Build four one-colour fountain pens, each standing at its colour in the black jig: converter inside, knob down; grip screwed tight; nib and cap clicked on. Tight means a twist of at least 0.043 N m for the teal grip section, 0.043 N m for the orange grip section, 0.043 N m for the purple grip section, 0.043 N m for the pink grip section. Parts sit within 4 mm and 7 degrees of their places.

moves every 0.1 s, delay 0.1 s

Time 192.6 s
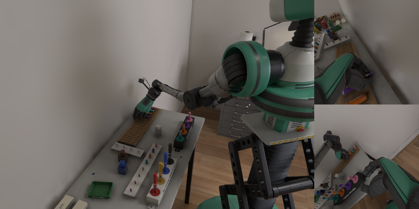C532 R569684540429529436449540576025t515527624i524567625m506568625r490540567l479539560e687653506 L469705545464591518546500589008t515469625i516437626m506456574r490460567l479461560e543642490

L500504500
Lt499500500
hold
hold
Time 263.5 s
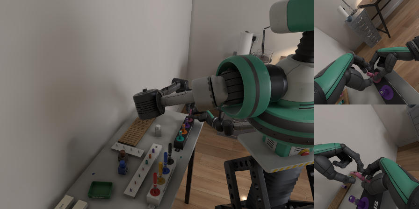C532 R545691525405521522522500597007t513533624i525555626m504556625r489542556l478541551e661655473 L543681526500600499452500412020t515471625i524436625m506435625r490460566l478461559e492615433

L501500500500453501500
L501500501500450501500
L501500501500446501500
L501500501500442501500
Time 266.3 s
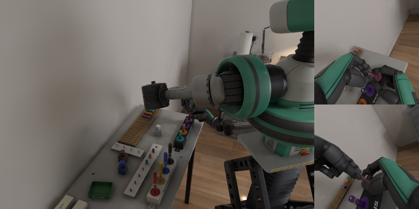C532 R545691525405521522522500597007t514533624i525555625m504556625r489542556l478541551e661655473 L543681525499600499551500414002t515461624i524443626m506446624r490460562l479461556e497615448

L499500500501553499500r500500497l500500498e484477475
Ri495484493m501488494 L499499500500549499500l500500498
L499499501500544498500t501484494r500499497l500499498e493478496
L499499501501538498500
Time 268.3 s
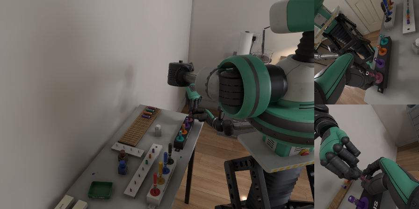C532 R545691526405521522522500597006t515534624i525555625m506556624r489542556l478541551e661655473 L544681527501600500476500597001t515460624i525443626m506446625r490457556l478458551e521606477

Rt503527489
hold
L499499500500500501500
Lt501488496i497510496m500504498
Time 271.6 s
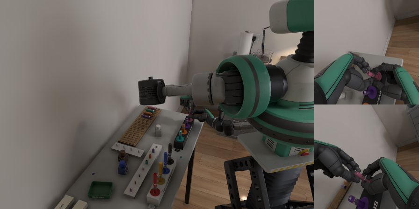C532 R545691526405521522522500597006t515534624i525555625m506556625r489542556l478541551e661655473 L543681525501600500553500415020t514471624i524436625m506435625r490459566l478461559e494609445

L502500501499441501500
L502500501499443502500
L502501500498451501500
L502500500498462501500e526511520
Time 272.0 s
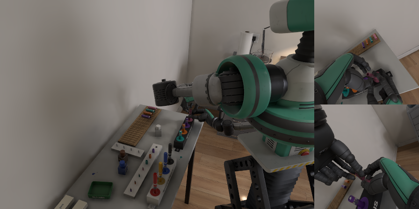C532 R545691526405521522522500597006t515534624i525555625m506556625r489542556l478541551e661655473 L544681526500600501598500481020t514471624i524436625m506435625r490459566l478461559e507618459

L501500500499479500500
Ri495481491
L500500499499499500500
hold
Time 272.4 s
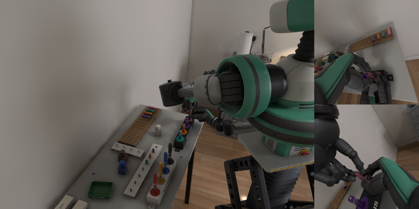C532 R545691526405521522522500597007t515534624i523555626m506556625r489542556l478541551e661654473 L544681526500600501600500507020t514471624i524436625m506435625r490459566l478461559e514621464

Ri498482492 L500500500
Lt501497500i500503500m500502500
L501500501t501495500i500505500m500504500
Ri495481491 L501500501500501500500i500505500
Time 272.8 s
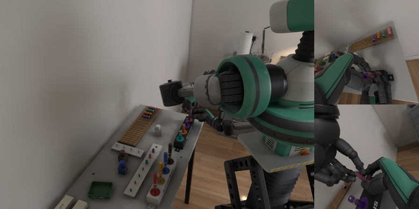C532 R545691526405521522522500597006t515534624i525555626m506556625r489542556l478541551e661654473 L544681526500600500600500507018t515469624i524437625m506436625r490459566l478461559e514621464

Lt500496500i500505500m500504500
L501499500500502500500t500496500i500505500m500504500
Lt500496500i500505500m500504500
L500500500500504500500t500496500i500500499m500504500
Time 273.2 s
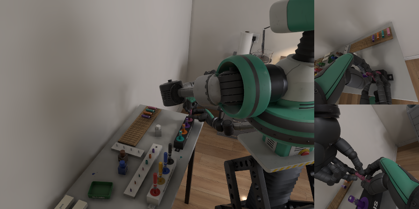C532 R545691526405521522522500597006t515534624i525555626m506556625r489542556l478541551e661654473 L545681526500600500600500505007t515464624i524442626m506441625r490459566l478461559e515621465

L500500499500516500500t500496500m500505500
L500500499500530500500t500496498i499505498m500501499
L499500499501544499500t501490496i498509498m500503498r500500497l501499498e471484479
L498500498501553499500t500488495i498510498m500504497
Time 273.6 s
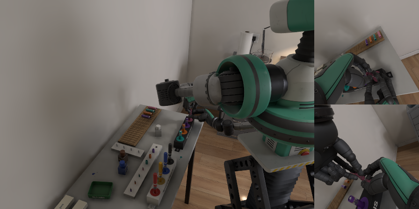C532 R545691526405521522522500597006t515534624i525555626m506556625r489542556l478541551e661654473 L544681526500600500597500476004t516462624i524443625m506443625r490459566l478461559e511620462

L498499498500558499500t501487495m500505497r500500497l501500497
L498499498500559499500t501485494i498508497m500506497r500500497l500500498e468476462
L498500499501559499500i498509497l500500498
L498500500501557499500r500500497l500500498
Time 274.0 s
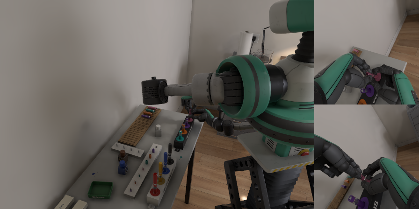C532 R545691525405521522522500597006t515534624i525555626m506556625r489542556l478541551e661655473 L544681526500600499549499413003t516461624i524444626m506443625r490459562l479460556e497611449

L498499500501553499500r500500497l501499498e486480475
L498500500500548499500e491477488
L498500501500542498500t500486495m499507497r500499497l500499498
L499500501500536498500
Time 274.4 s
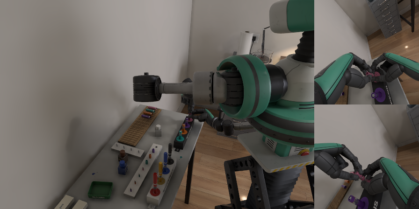C532 R545691525405521522522500597006t515534624i525554625m506556625r489542556l478541551e661655473 L543681526499600499477499403002t516461623i524444626m506443625r490459559l479460554e490602440

L498499501501532499500
L498499502501531499500r499499499l500499498
L498499503500532500500e504497512
L499500503500533500500
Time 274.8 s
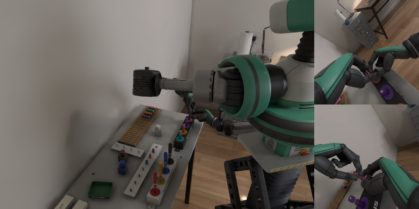C532 R545691526405521522522500597006t515534624i525555626m506556625r489542556l478541551e661655473 L543681526500600500436500423002t516461624i524445626m506443624r490458557l478459552e490598441

L499499503500534499500
Ri494480490m500491497 L499500502500538499500e510512520
L500499502500547499500
L501499503500555499500
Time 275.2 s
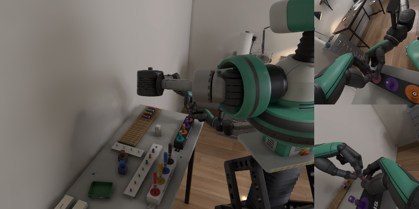C532 R545691526405521522523500597006t516534624i526555626m506556625r489542556l478541551e661655473 L542682526499600500406499465001t516460623i524444626m506444624r490458556l478458551e493601447

L501499504500559499500e533510547
L502499503500559500500e538505549
L502499502500559500500
L503500501499559500500t501486495i497510496r500499499
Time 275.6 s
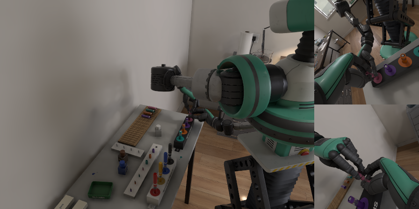C532 R545691526405521522523500597006t516534624i526554625m507556625r489542556l478541551e661654473 L543682527500600501411500545001t516460623i525444626m506444624r490458556l478458551e505605463

L503499502499559501500e544499536
L503499501500556501500
L503499501500547501500
L502499500499534500500
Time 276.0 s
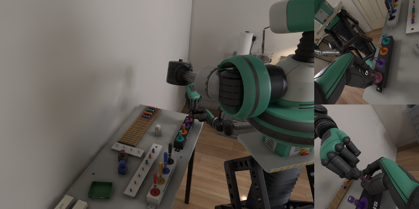C532 R545691526405521522523500597006t516534624i526554625m507556625r489542556l478541551e661655473 L543682528501600501470499596001t516460624i524444626m505444624r490457556l478458551e521605477

L502499500499518500500
hold
L501500500500501501500
hold
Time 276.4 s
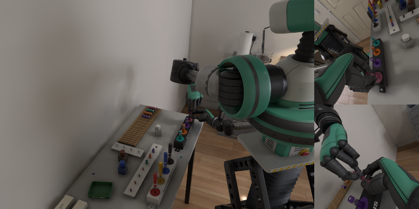C532 R545691526405521522523500597006t516534624i526554625m507556625r489542556l478541551e661655473 L544681528501600500493500600001t516460623i524444626m505444624r490457556l478458551e525605479

hold
Lt500492497i499507498m500504498
L501499500500499500500t500499500i500501500m500501500e501497501
Lt500501500i500499500m500499500
L500500500500496500500t500502500i499499500m500498500
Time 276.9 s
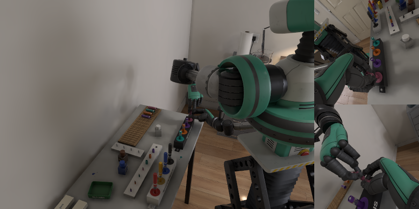C532 R545691526405521522522500597006t516534624i526554625m507556625r489542556l478541551e661655473 L544681528500600500493500600002t516460624i525443626m505443625r490457556l478458551e525604479

L500500500500485500500i499498499m500498499
L499500501500471500500t500502500m500498500
L499500500500457500500t499507500i499493499m500493500r500501502l500501502e479503486
L498499500500447500500t499507500r500501504l500501503
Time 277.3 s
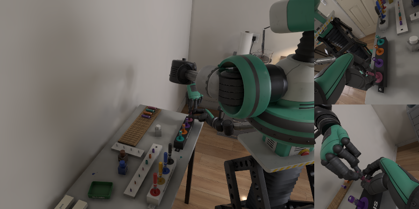C532 R545691526405521522522500597006t516534624i526554625m507556625r489542556l478541551e661655473 L544681528500600500472500596007t516462624i525440626m505441625r490457556l478458551e523605478

L498499499500442500500t499506500i499495499m501497500r500503505l501503504
L497499498500441500500i500499500r500501506l501502505e457499461
L497499497500441500500t500502501i500501500l500500503
Rt505528488m499491496 L498499497500441500500i500502500r500500504l500500503e461492453
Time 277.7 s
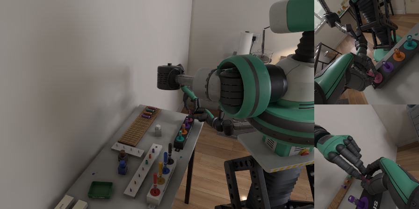C532 R545691526405521522522500597006t516534624i526554625m507556625r489542556l478541551e661655473 L543682528499600500412499548020t515469624i524434625m506436625r490460561l479461555e508606467

L499500497500441499500
L499499497501443500500r500500502
L500500497501452500500l501500502e481483469
L501499498501462500500r500500501
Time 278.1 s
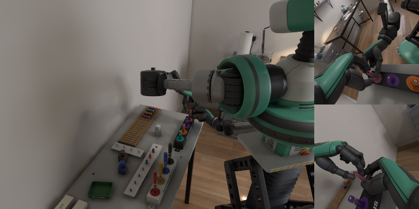C532 R545691526405521522522500597006t516534624i526554625m506556625r489542556l478541551e661654473 L542682527499600499405499468020t515471625i524435625m506436625r490460565l478461558e494602449

L501500498500467500500
L501500498500469500500e496481495
L501499498500471500500
L502499498500473499500
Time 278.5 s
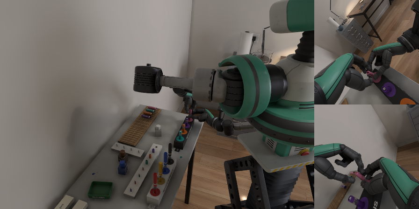C532 R545691526405521522522500597006t516534624i526554625m506556625r489542556l478541551e661655473 L542682526499600500433499426020t515471625i524435625m506436625r490460566l479461560e490595444

L502500498500473499500
L501500499500472500500
L500500500499465501500
L500500500500458501500e504516506
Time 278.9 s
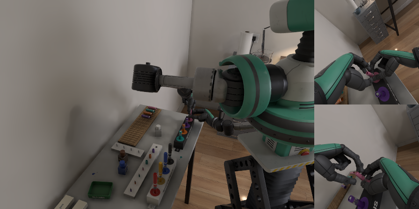C532 R545691526405521522522500597006t516534624i526554625m506556625r489542556l478541551e661654473 L543681525500600500466500406020t515471625i524435625m506436625r490460566l479461560e489595442

L501499500500451501500
L502499501500446501500
L502500501500442501500e521518536
L502500501500441501500
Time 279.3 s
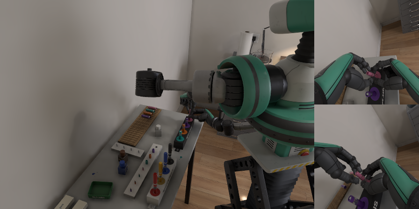C532 R545691526405521522522500597006t516534624i526554625m506556625r489542556l478541551e661655473 L543681525501600499531499405020t515471625i524435625m506436625r490460566l479461560e492602447

L502500501499441501500
L503500501498441501500e535521538
L503500501498445501500
L502500501499454501500
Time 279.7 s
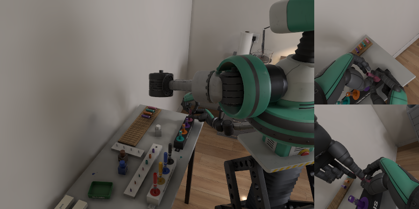C532 R545691526405521522522500597006t516534624i526554625m506556625r489542556l478541551e661655473 L544681526501600501591499459020t515471625i524435625m506436625r490460566l479461560e505610461

L501501499499467501500
L500500499499484501500
hold
hold
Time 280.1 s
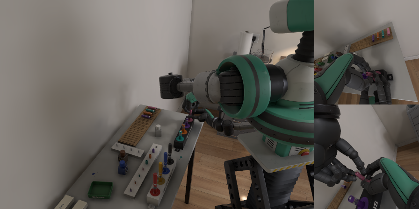C532 R545691526405521522522500597006t516534624i526554625m506556625r489543556l478541551e661655473 L545681526500600500600500507020t515471625i524435625m506436625r490460566l479461560e513615467

hold
Lt500494499i500504500m500504500
L500499500
L500499500500501500500t500495500i500504500m500504500
Lt500497500i500505500m500504500
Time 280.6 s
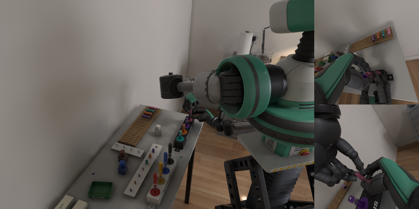C532 R545691526405521522522500597006t516534624i526554625m506556625r489542556l478541551e661655473 L544681526500600500600500506013t515467624i524438625m506439625r490460566l479461560e514615467

L500500500500501500500t500497500m500504500e499496501
L500500500500504500500t500496500i500505500m500504500
L500500500500515499500t500496500i500499500m500502500
L500500499500528499500t500497499i499502499
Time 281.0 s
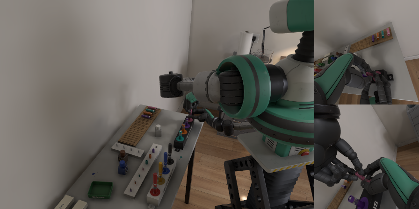C532 R545691526405521522522500597006t516534624i526554625m506556625r489543556l478541551e661655473 L544681526500600500600500504006t515463624i524442626m506443625r490460566l479461560e513614468

L499500498500543499500t501491497i499505498m500504498r500500498l500500498e474485480
L498500498501553500500t501486495i498509497m499506497r500500497
L498500498501557500500t501485494i498510497m499507497l501500497e467479465
L498499499501558499500i499508497m499505497r500500497
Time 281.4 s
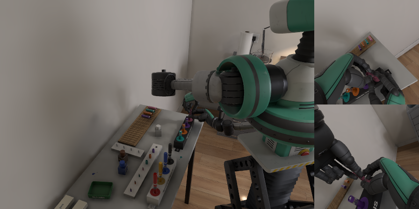C532 R545691526405521522522500597006t516534624i526554625m506556625r489542556l478541551e661655473 L544682526500600500587500450004t516462624i524443625m506444625r490460564l479461558e503609460

L498499499500559499500t500485494i499510497m500505498r500500497l501499497
L497500499500558499500e478481464
L497499500501553499500r500500497l500500498
L498500501501548498500t501486495i497509497m500506498l500500498e491480485
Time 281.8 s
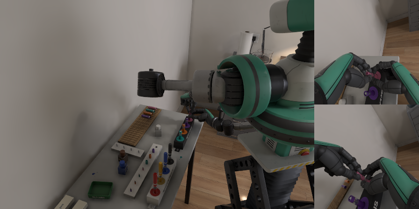C532 R545691525405521522522500597006t516534624i526554625m506556625r489543556l478541551e661655473 L543682525499600499522499402001t516460623i525443626m506446624r490460561l479460555e492601446

L498499501501542498500m500506497r500499497l500500498
L498499502500534499500e500479505
L499499502500527499500r500499498l500499498
L499499502500524499500
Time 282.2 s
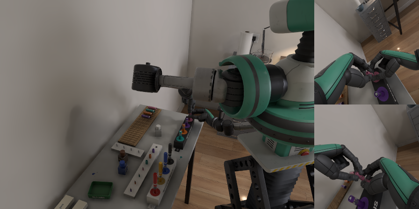C532 R545691525405521522522500597006t516534624i526554625m506556625r489543556l478541551e661655473 L543682525500600499462499408001t518460624i524442626m506446624r490459558l479460553e490593443

L498499502501524500500
L498499502501526500500t499486494i498510496m500504498r499499499l500499499e501513501
L499499502500530500500e502527500
L499499502500533500500e504531502
